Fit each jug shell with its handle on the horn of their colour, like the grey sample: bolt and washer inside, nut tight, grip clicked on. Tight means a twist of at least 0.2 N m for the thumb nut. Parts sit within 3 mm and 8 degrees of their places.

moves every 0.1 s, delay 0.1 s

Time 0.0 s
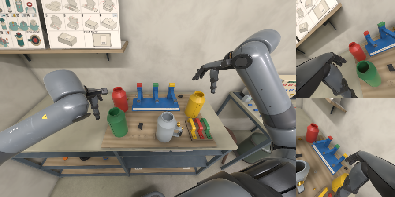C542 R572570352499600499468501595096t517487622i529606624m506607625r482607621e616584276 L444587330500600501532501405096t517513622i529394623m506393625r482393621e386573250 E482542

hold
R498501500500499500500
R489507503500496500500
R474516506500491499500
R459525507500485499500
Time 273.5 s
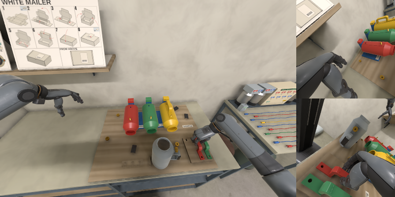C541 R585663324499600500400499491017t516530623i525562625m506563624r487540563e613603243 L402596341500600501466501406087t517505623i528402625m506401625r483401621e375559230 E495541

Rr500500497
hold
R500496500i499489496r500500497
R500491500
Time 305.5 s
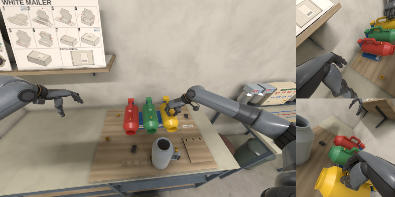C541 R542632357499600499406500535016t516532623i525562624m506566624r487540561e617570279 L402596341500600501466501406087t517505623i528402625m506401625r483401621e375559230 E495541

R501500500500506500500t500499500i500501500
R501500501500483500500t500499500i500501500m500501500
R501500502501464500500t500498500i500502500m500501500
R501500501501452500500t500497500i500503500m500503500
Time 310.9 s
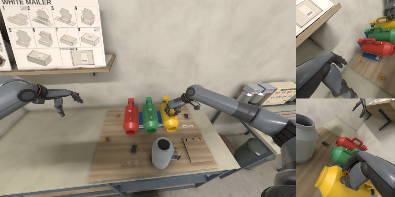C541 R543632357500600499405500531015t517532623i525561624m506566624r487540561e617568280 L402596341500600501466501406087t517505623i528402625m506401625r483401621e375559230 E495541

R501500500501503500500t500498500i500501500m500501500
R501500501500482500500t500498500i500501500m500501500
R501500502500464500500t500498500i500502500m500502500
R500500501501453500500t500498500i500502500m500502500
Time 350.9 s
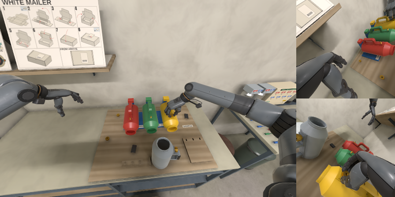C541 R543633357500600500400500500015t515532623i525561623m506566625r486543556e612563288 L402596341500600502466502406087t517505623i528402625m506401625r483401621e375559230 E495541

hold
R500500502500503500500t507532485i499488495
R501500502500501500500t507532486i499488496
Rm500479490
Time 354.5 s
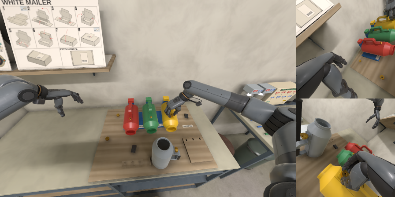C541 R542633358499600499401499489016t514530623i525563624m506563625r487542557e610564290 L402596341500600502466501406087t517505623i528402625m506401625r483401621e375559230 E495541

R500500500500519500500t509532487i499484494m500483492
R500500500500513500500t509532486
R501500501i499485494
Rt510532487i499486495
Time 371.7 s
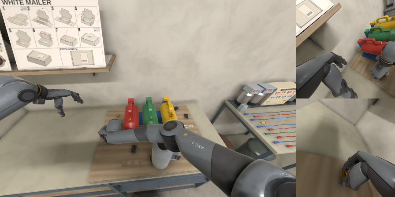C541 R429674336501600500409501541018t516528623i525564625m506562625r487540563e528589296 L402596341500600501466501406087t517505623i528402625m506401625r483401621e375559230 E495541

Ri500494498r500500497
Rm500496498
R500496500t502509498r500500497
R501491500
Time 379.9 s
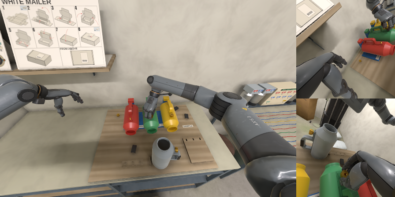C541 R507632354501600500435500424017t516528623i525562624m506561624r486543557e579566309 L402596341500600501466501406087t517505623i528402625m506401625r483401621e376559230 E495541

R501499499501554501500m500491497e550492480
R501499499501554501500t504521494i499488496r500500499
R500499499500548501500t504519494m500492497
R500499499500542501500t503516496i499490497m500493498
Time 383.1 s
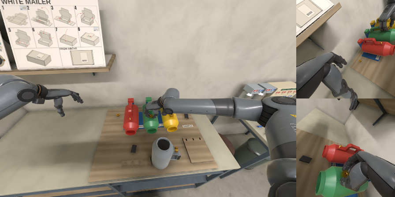C541 R507632354500600500407500537021t516528623i525565624m506565624r487540564e601558299 L402595341500600501466501406087t517505623i528402625m506401625r483401621e375559230 E495541

R500500501501464499500i500502500e484512510
R499500500500459500500t500499500
R500500500499453500500i500499500
R500499501500447500500i500499500
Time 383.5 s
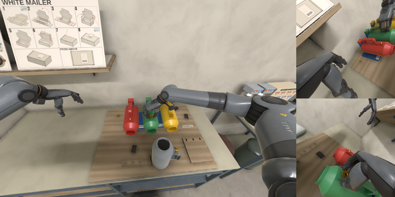C541 R507633354500600500402500483024t517527623i525567624m506567624r487540564e592564304 L402596341500600501466501406087t517505623i528402625m506401625r483401621e375559230 E495541

R499499501500445500500
R499500500500449499500t500503500i500498500m500496500r500500503
R499499500500460499500t500499500i500497500
R500499500500478499500t500504500i500499500m500499500r500500502
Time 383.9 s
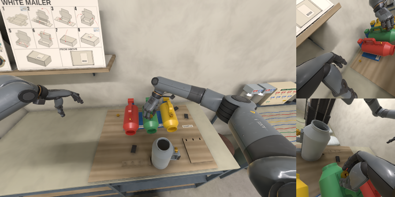C541 R507633354499600500440499420022t517527623i525565624m506565624r487540566e574567310 L402596341500600501466501406087t517505623i528402625m506401625r483401621e375559230 E495541

R501500500500501499500t502525492i499490497m500490495r500500498e499497501
R502501500500523499500t505543479i498481492m500482490r500500497e523495495
R502500499501541499500t506541479i498480492m500481490r500500497
R501500499500551500500t506535484i499482494m500481492r500500497
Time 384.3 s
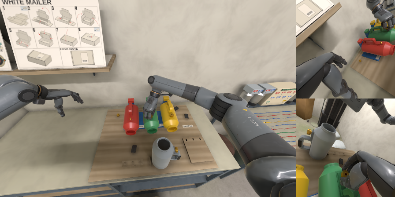C541 R507632354500600500431500427016t516531622i525563624m506564624r487540564e581565308 L402596341500600501466501406087t517505623i528402625m506401625r483401621e375559230 E495541

R501500499500554501500t507537482i498480492m500479490r500500497
R500500499500552500500r500500497e541486480
R500500499500546500500t507536483i499482493m500482491r500500497
R500500500501541501500t506530488i499486495m500485494
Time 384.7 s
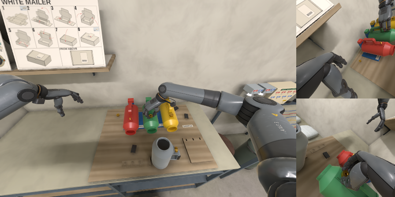C541 R507632354501600500400501495016t515531623i525562624m506564624r487540561e598561301 L402595341500600502466501406087t517505623i528402625m506401625r483401621e375559230 E495541

R501500499501536501500t505525491i499489496m500487495r500501497
R501499499500530501500t505522492i499490497m500489496
R500499499500522500500t505520493i499491497m500490496
R500500499500512500500t504518494r500501499
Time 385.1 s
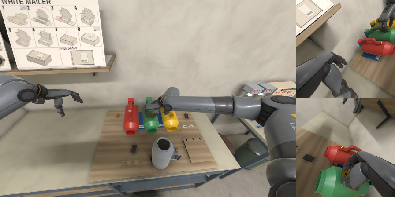C541 R507632354500600499410500543017t516530623i525563624m506564624r487541558e603560297 L402596341500600501466501406087t517505623i528402625m506401625r483401621e375559230 E495541

Rt504519494
Rt503521493i499489497m500488496r500501499
Rt504524491i499488496m500487495r500501499
Rt502514496i499493498m500493498
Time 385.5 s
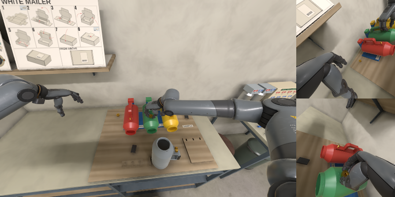C541 R507632354499600500413500549017t517530623i525563624m506564624r486542556e603560297 L402596341500600501466501406087t517505623i528402625m506401625r483401621e375559230 E495541

R501500500t500501500i500499500m500499500r500500501
R502500500500493499500t500499500i500501500m500501500r500499501
R502501500500478499500t500499500i500502500m500502500
R502501501500467499500t500499500i500502500m500502500
R500500502500461500500t500498500i500502500m500502500e483510511
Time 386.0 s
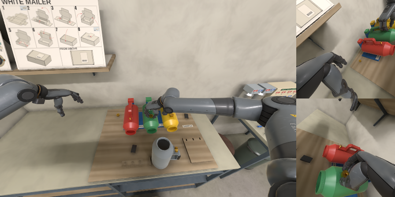C541 R508632354500600500404500530021t517528623i525565624m506567624r487542557e601558299 L402595341500600502466501406087t517505623i528402625m506401625r483401621e375559230 E495541

R499499501500456500500i500502500
R500500499499451500500
R500499500499447500500t500498500r500499504
R499499500500446500500t500504500i500496500m500496500r500499509
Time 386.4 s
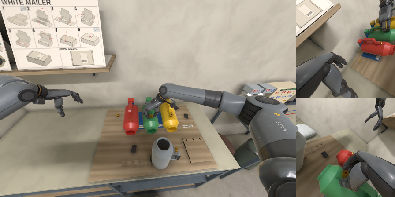C541 R508633354500600499407500464025t517526623i525568625m506568624r487542557e587566306 L402596341500600501466501406087t517505623i528402625m506401625r483401621e375559230 E495541

R499500500500446500500m500495500r500499509
R500500500500458500500i500496500m500495500
R500499500500488499500t501509498i500497499m500497499r500500501
R501500500500518498500t503527490i499489496m500490495r500500497e516498496
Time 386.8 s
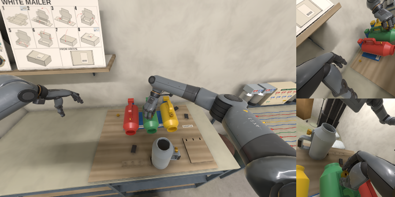C541 R507632354499600499448498415020t517528624i525564625m506564625r487540567e573567310 L402596341500600501466501406087t517505623i528402625m506401625r483401621e376559230 E495541

R502500499500540499500t505540480i499482492m500483490
R502500499500551500500t505536483i499483493m500483491r500500497e550496482
R501499499500555500500t505536484i498481493m500482492r500500497
R500499499500553500500t506535484m500481492r500500497
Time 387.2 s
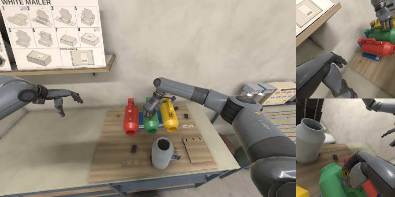C541 R507633354500600499409500459016t516532623i525563624m506564624r487540563e590566304 L402596341500600501466501406087t517505623i528402625m506401625r483401621e375559230 E495541

R500499499501547500500t506533486i499482494m500483493r500500497e533483483
R500499499501542500500t505529488i499485495m500485494r500500497
R500499499500536501500t503515495i499492497m500492497r500500499
R500499499500531501500t499500500i500499500m500499500r500500502
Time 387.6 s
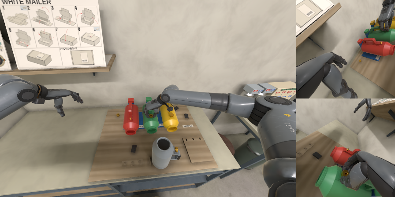C541 R508632354501600499403501525016t516531623i525563624m506565624r487540559e602559298 L402595341500600501466501406087t517505623i528402625m506401625r483401621e375559230 E495541

R500499499500516500500t500499500i500501500m500501500
R500500499501494500500t500499500i500502500m500501500
R501500500501477500500t501499500i500502500m500502500
R501500501500468500500t500498500i500502500m500502500
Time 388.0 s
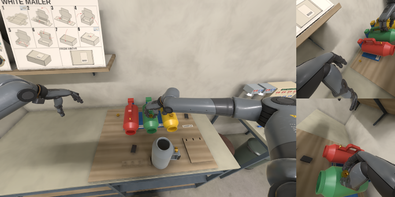C541 R508632354500600499406500534021t515529623i525566624m506567624r487540562e601559299 L402595341500600502466501406087t517505623i528402625m506401625r483401621e375559230 E495541

R500500501500463500500t500497500i500503500m500503500e483515510
R499500500500457500500m500503499
R500500500500451500500i500501500m500501500
R500499501500447500500t501498500m500499500r500500502
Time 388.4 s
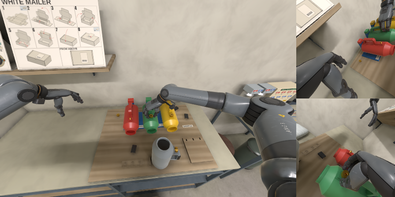C541 R508632354500600499403500477027t516526623i525569624m506570624r487540562e591565304 L402596341500600502466501406087t517505623i528402625m506401625r483401621e375559230 E495541

R499499500500445500500t501500500m500501500r500500505
R499499500500452500500t501505500i500496500m500496500
R500500501500464499500t501504500m500496500
R501500500501485499500t500499500i500495500
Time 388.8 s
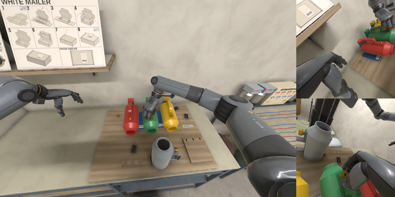C541 R508632354498600499443498418024t517527623i525567625m506568624r487540566e573568310 L402596341500600501466501406087t517505623i528402625m506401625r483401621e375559230 E495541

R501500500501508499500m500496500e508495499
R501500500500529499500t501510498i500496499m500496499
R501500500500544499500t502525492i499490496m500491496r500500497
R501501499500552499500t503530490i499488496m500489495
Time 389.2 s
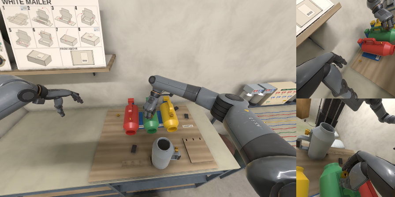C541 R507632354500600499428499431019t517528623i525563624m506564624r487540566e582567308 L402596341500600501466501406087t517505623i528402625m506401625r483401621e375559230 E495541

R501500499500555500500t504530488i499486495m500487494r500500497e549490478
R500500499501552500500t505532486i499484494m500485493r500500497
R500500499501545500500t506533485i499482493m500484493r500500497
R500500499500540501500t505530487i499484494m500486493
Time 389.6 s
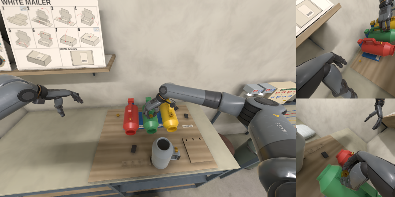C541 R507633354501600499400501500016t515531623i525563624m506564624r487540562e598562300 L402596341500600501466501406087t517505623i528402625m506401625r483401621e375559230 E495541

R500500499500535501500t502513496i499493498m500494498r500500501
R500499499500528501500t500499500i500501500m500501500r500500502
R500500499501509500500t500499500i500501500
R500500500501488500500t501498500i500502500m500501500
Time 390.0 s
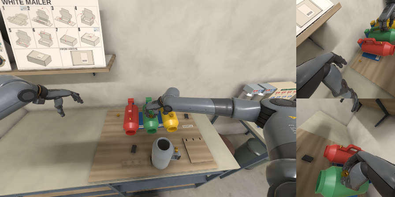C541 R508632354500600499410500544019t515529623i525564624m506566624r487540563e603561297 L402596341500600501466501406087t517505623i528402625m506401625r483401621e375559230 E495541

R501500501500473500500t501498500i500502500m500501500
R500500501500465500500t500498500i500502500m500502500
R500500500500461500500e481515511
R500500500500454500500
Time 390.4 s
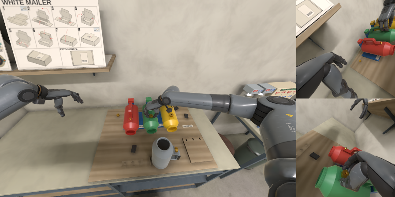C541 R508632354500600499400500504024t516527623i525567624m506567624r487540563e597563301 L402596341500600501466501406087t517505623i528402625m506401625r483401621e375559230 E495541

R500500500500448500500t500499500r500500501
R499499500500445500500t501499500i500501500r500500502
R499500500500447500500t501502500i500498500m500498500r500500504
R499499501500457500500t501504500i500496500m500496500r500500503
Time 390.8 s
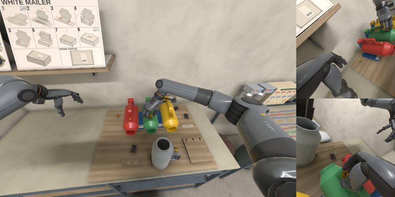C541 R507632354499600499425499434025t516526623i525568624m506568624r487540564e578568309 L402596341500600501466501406087t517505623i528402625m506401625r483401621e375559230 E495541

R500499500500471499500t501499500
R501500499500494499500i500497500m500496500e492496503
R502500500501517499500t502519494i499492497m500493497r500500499
R502500500501536499500t504539483i499483493m500484492r500500497
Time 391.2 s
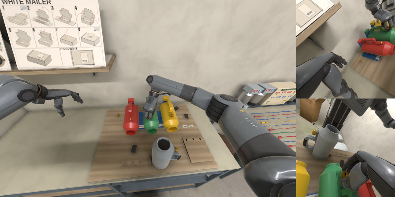C541 R507632354499600499445499416022t517526623i525564624m506564624r487540567e575567310 L402596341500600501466501406087t517505623i528402625m506401625r483401621e376559230 E495541

R501500499500548499500t508551471i498476489m500478487
R501500499500554500500t508547472i498476489m500477487r500500497e550493480
R500500499500554500500t508546473i498476489m500475486r500500497
R500500499500549500500t508542477i498477491m500476488r500500497
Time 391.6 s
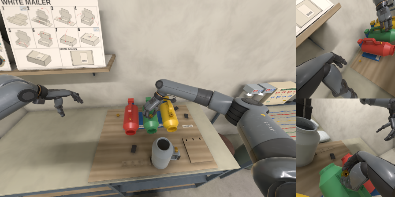C541 R507632354501600499404500472015t516532622i525562624m506565624r487540563e594565303 L402596341500600501466501406087t517505623i528402625m506401625r483401621e375559230 E495541

R500500500500543500500t508538481i498480492m500480491r500500497
R501500500500538501500t508533485i499485494m500483492r500500497
R501500500501533501500t507526490i499488496m500487495
R500500499501525500500t505520494i499491497m500490496r500501497
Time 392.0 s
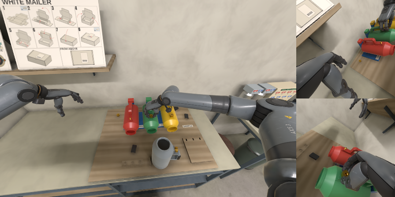C541 R508632354500600499405500533016t516531622i525562624m506565624r487541559e603562297 L402596341500600501466501406087t517505623i528402625m506401625r483401621e375559230 E495541

R500499499500513500500t504516495i499493498m500491497
R500500499500505500500t503515495m500490496
R500500500t503516495i499492497r500501499
Rt502515495
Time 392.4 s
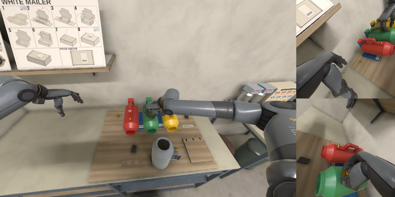C541 R507632354500600499413500549017t518530623i525563624m506565624r487542557e604563296 L402596341500600501466501406087t517505623i528402625m506401625r483401621e375559230 E495541

Rt501510498i500495499m500494498
Rt500503500i500499500m500499500
Rt500499500i500501500m500501500r500499501
Ri500501500m500502500
Rt500499499i500502500m500502500
Rt500498500i500502500m500502500
Rt500498500i500502500m500502500
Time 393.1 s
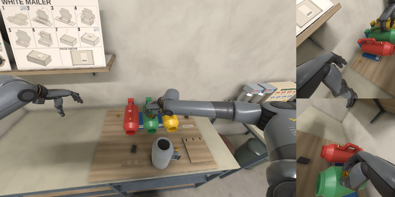C541 R507632354500600499413500549023t517527623i525566624m506568624r487541557e603563296 L402596341500600501466501406087t517505623i528402625m506401625r483401621e375559230 E495541

hold
R500500500500495500500t500499500i500502500m500501500r500499503
R501500500500481500500t500499500r500499505
R501500501500468500500r500499506
R500500501500461500500i500501500r500500506
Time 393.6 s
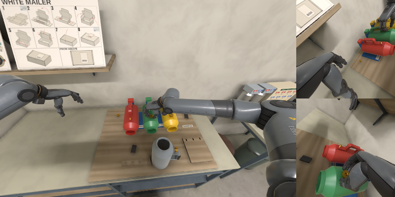C541 R508632354500600499405500532026t517526623i525568624m506569624r487540561e601561299 L402596341500600502466501406087t517505623i528402625m506401625r483401621e375559230 E495541

R499500501500456500500t500499500e477517513
R499499500500453500500
R500500499500450500500r500500501
R500499500500447500500t500502500i500498500m500497500r500500501
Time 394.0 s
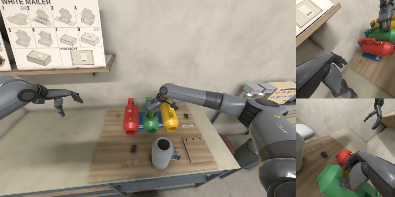C541 R508632354500600500405500468027t517525623i525569624m506569624r487540566e589567305 L402596341500600501466501406087t517505623i528402625m506401625r483401621e375559230 E495541

R500500500499445500500t500503500i500496500m500496500
R499499501499453499500m500496500
R499500500500482499500t499503500i500496500m500496500e479498506
R501500499500513499500t500505499i500498499m500498499
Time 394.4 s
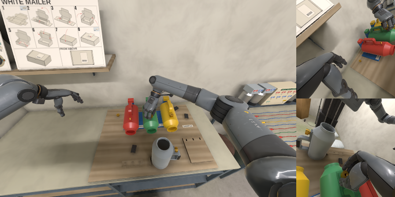C541 R507632354499600499448498414022t517527623i525565624m506565624r487540567e573568310 L402596341500600501466501406087t517505623i528402625m506401625r483401621e375559230 E495541

R503501499500536499500t502522493i499490497m500491496r500500498e537499489
R503501499500549499500t505537483i499483493m500484492r500500497
R501500499500555500500t507544477i498478491m500480490
R500500499500554500500t508545473i498475489m500477488r500500497e546488478
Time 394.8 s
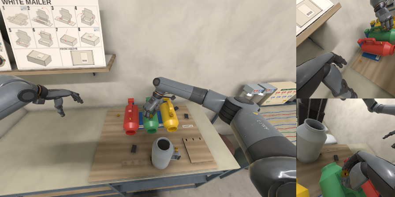C541 R507632354500600499411500455016t516531622i525564624m506563623r487540564e590567304 L402596341500600501466501406087t517505623i528402625m506401625r483401621e375559230 E495541

R500500499500549500500t508544474r500500497
R500500499500544500500t508541477i498477490m500479489
R500500499500538500500t505524491i499487496m500488495r500500499
R500500499501532500500t501502500i500499500m500498500r500500502
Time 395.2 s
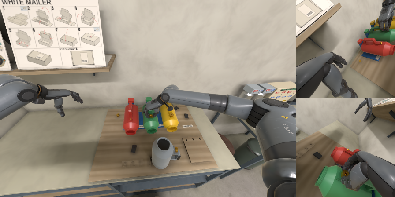C541 R508633354501600499403501523015t515532622i525564624m506564623r487540561e602562298 L402596341500600501466501406087t517505623i528402625m506401625r483401621e375559230 E495541

R500499499501518501500t500499500i500501500m500501500
R500500499500496501500t500499500i500501500m500501500
R500501500500478500500t500499499i500502499m500502499
R500501500501468499500i500502500m500502500
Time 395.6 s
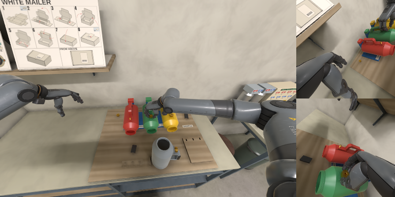C541 R508633354500600499406500535020t515529623i525566624m506566624r487540563e602561298 L402596341500600502466501406087t517505623i528402625m506401625r483401621e375559230 E495541

R500500500501463499500t500499500i500502500e483512510
R500499500500457500500t500499500m500501500
R500499500499450500500i500499500m500500499
R500499501500446500500t500498500i500499500m500499500
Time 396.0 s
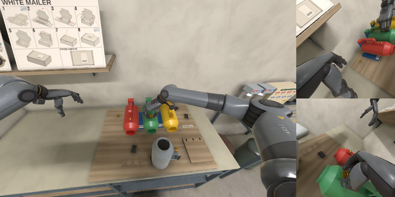C541 R508633354500600500403500477024t515527622i525568624m506568624r487540563e591567304 L402596341500600502466501406087t517505623i528402625m506401625r483401621e375559230 E495541

R499500501500445500500t501498501i500502501m500502501r500500503
R499500501500452500500t502502501i500497500m500498501
R500499500500464499500i500497500m500497501
R501499500500485499500t501499500i500495500m500496500r500500501
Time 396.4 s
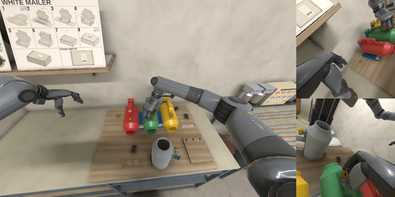C541 R507633354498600499443499418024t516526623i525567624m506567624r487540566e573569310 L402596341500600501466501406087t517505623i528402625m506401625r483401621e375559230 E495541

R501500499500508499500t500501500i500501500m500501500
R502501499500529499500t502522493i499491497m500491496r500500499e529499493
R502500500500544499500t504538485i499484494m500484493r500500497
R501500500500552499500t504532487m500486494
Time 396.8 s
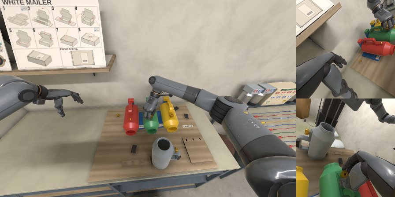C541 R507633354500600499428499431018t516530623i525564624m506564623r487540566e582568307 L402596341500600501466501406087t517505623i528402625m506401625r483401621e375559230 E495541

R500500499500555500500t506534485i499482493m500484493r500500497
R500500498500552500500t507536482i498480492m500482491r500500497e541489479
R501500499500546500500t508540480i498477491m500479490
R500500499501542500500t506533485i498481493m500483492r500500498
